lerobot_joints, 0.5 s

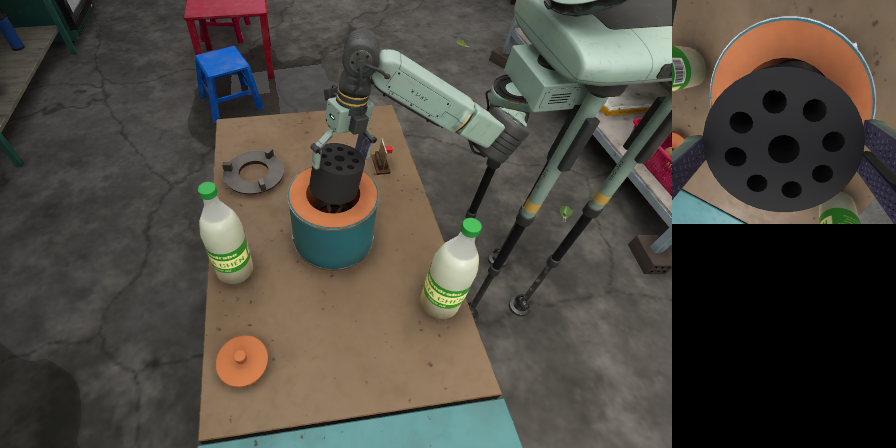R joints -61 116 68 67 79 111 53, 757 228 280, 17 7 -98, -90 -41 -18, 116. Torso joints 617. Base. Camera 865 914 919, -9 -62 -78, -99 14 1
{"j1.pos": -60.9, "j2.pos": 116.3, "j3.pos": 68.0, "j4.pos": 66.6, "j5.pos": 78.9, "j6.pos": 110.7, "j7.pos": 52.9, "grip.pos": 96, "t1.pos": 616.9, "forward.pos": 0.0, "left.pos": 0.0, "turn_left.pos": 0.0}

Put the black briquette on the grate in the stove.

{"j1.pos": -54.9, "j2.pos": 112.4, "j3.pos": 73.8, "j4.pos": 58.0, "j5.pos": 78.5, "j6.pos": 114.4, "j7.pos": 56.7, "grip.pos": 88, "t1.pos": 617.1, "forward.pos": 0.1, "left.pos": 0.0, "turn_left.pos": 0.0}
